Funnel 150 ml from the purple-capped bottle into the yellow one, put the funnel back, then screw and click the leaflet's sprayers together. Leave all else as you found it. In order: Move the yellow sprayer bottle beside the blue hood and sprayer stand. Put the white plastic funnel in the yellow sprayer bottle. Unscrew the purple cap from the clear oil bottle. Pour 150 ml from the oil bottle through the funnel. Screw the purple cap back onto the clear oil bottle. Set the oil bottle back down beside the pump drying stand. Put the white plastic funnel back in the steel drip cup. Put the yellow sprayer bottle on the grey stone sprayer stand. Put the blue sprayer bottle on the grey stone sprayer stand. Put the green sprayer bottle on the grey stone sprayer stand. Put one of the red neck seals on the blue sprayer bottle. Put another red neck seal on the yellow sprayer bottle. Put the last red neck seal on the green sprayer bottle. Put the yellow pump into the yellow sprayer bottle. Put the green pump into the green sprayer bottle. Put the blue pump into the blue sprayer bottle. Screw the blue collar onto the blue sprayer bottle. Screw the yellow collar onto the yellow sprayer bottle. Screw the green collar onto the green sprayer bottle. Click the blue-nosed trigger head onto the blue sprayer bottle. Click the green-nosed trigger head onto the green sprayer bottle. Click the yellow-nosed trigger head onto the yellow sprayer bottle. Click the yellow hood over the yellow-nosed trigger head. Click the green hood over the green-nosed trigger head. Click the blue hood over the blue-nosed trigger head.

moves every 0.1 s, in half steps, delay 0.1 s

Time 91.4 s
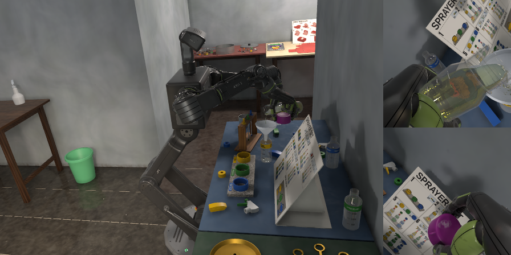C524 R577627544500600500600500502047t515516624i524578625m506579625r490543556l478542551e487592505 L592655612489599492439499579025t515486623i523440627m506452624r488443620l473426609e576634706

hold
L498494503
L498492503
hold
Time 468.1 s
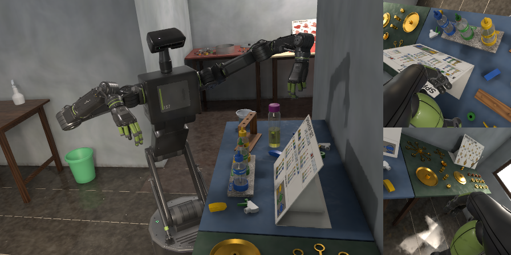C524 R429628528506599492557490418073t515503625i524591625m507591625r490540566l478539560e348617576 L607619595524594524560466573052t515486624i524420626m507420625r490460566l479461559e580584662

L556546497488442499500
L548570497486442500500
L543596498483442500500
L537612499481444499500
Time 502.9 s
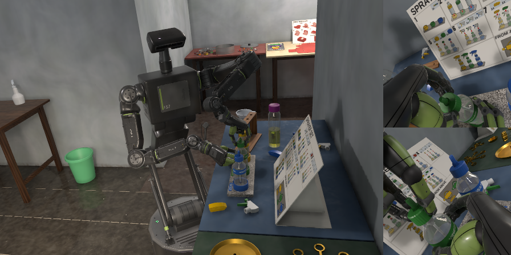C524 R535678566593533514515500401047t515513625i523575625m507575625r490543556l478542551e413683590 L535662567501600501400501497027t516474624i524432625m506432625r490459558l478460553e557585617

L499498502500602500500t501471489r500499499l500499499
L499498502502602501500r500499499e558506574
L499498502502602501500t502470489r499499499
L501498503500602500500t502469489m500516494r499499499e554520583
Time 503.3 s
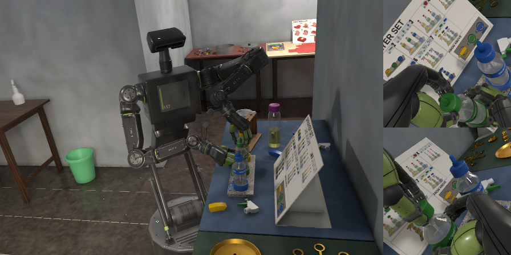C524 R535678566593533514515500401047t515513625i523575625m507575625r490543556l478542551e412683590 L535662567501600502426499568027t515474624i524432625m506432625r490458557l478459551e569584631

L501498503500596500500
L499498502500586500500
Ri500488497 L499500502502582501500t502470489i498515496m500515494r500499500
L499500502502572501500t502471490i498514496e513510531
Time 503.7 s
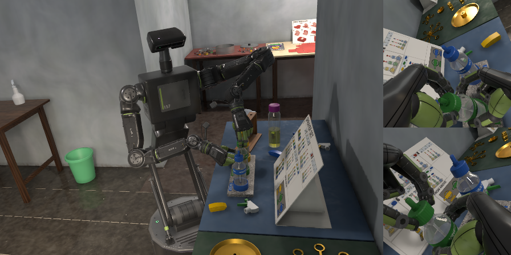C524 R535678567593533514515500401047t515513625i523575625m507575625r490543556l478542551e412683590 L535662567502600501489499599027t515474624i524432625m506432625r490458556l478458551e578589646

L500500500501564503500
L500500500501564503500e515540510
Rt501528494m499489497 L503500499502566501500t501472490m499514495e518558502
L502500501500568500500
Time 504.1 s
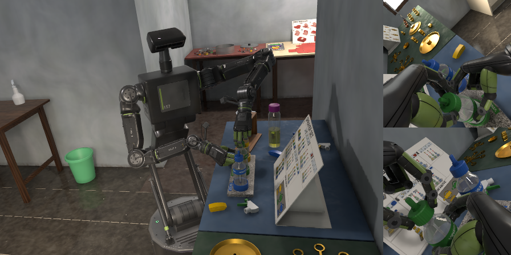C524 R535678567593533514515500401047t515513625i524575625m507575625r490543556l478542551e412683590 L535662567501600501539499592028t515474624i523432625m506432625r490457556l478458551e581593651

L499500502500570500500
L499502502503578499500
Rt501526495i498487497 L497502501503588499500
L497502501503596499500e475522430
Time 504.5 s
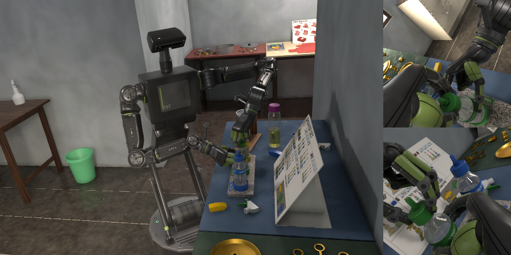C524 R535678567593533514515500401047t515513624i524575625m506575625r490543556l478542551e413683590 L536662567501600501581499559028t515474624i523432625m506431625r490457556l478458551e582603647

L497502501503600499500
L497502501503604499500t501471489m500515494
L497502501503604499500e448510416
L496502502501602498500
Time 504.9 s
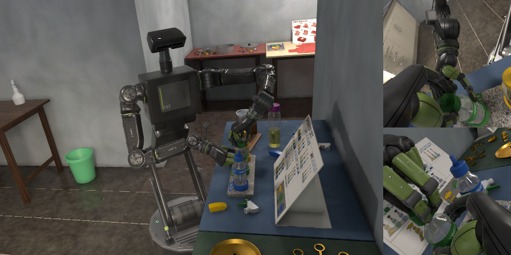C524 R535678566593533514515500401047t515513624i524575625m506575625r490543556l478542551e413683590 L536662567500600500599500489028t515474624i523432625m506431625r490457556l478458551e576608631

L496502502502602497500t502469488i499516495m500516494
L496502502502588497500e445500435
L497502501502564497500
L499502502502538497500
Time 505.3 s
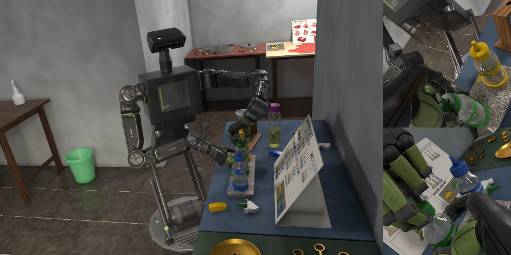C524 R535678567593533514515500401047t515513624i524575625m506575625r490543556l478542551e412683590 L535662566499600500568500427027t514474624i524433625m506432625r490457556l478458551e565608617

hold
hold
L499498502500500500500
hold
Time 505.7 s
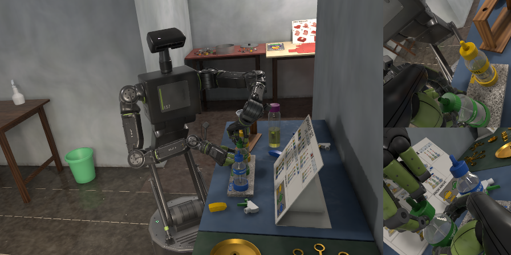C524 R535678567593533514515500401047t515513624i524575625m506575625r490543556l478542551e413683590 L536662566500600501555501417027t514474624i525433625m506432625r490457556l478458551e562608614

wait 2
Lt502471490i497514496m499515494
Lt501485496i498507498m500507497
Lt500501500i501500500m501500500
Lt500502500i501498500m500498500
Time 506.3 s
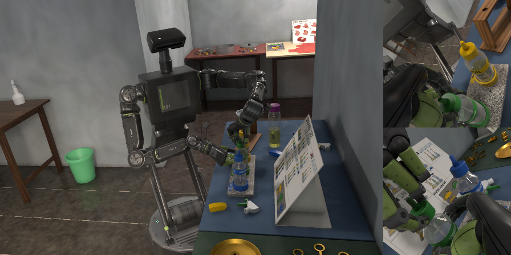C524 R535678567593533514515500401047t515513624i524575625m506575625r490543556l478542551e412683590 L536662566499600501555501417029t514475624i524433625m506431625r490457556l478458551e562608614

Lt500504500i501496500m500496500
Lt500510500i500488500m499489500r500501502l500501502
Lt501511500i499490500m500491500r500503504l501502503
Lt501506500r500502506l501502505
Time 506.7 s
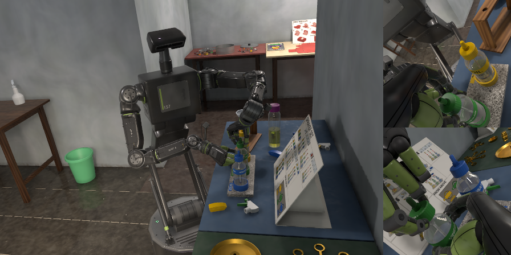C524 R535678566593533514515500401047t515513624i524575625m506575625r490543556l478542551e413683590 L536663566500600501555501417044t514483624i525424625m506423625r490458557l478459552e562608614

Lm500499500r500500504
Lt500499500r500500503
Lr500500502l500500502
L497498501499486497500r500500502
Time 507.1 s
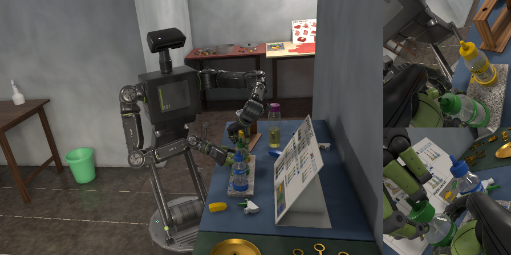C524 R535678566593533514515500401047t515513624i524575625m506575625r490543556l478542551e413683590 L536663566500600501555501417051t515486624i524421625m506420625r490459563l479461557e562608614

L499498502499466497500r500500502l500500502
L499498504500438500500r500500502
L499498504498412499500l501500501e549498556
L501498503498398499500l501500501
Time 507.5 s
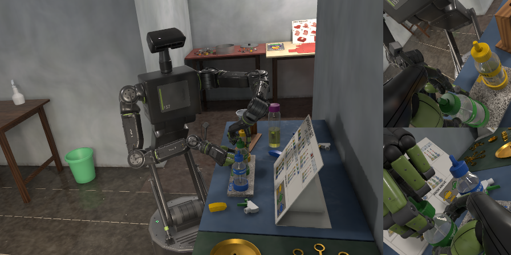C524 R535678566593533514515500401047t515513624i524575625m506575625r490543556l478542551e413683590 L536663567501600501580500440051t515486624i524421625m506420625r490459565l478461559e566609618

L499496502497394501500e555490582
L499496502497394501500
L499496502497392501500
Rt500527495i499487498 L497496501497396501500e534482581
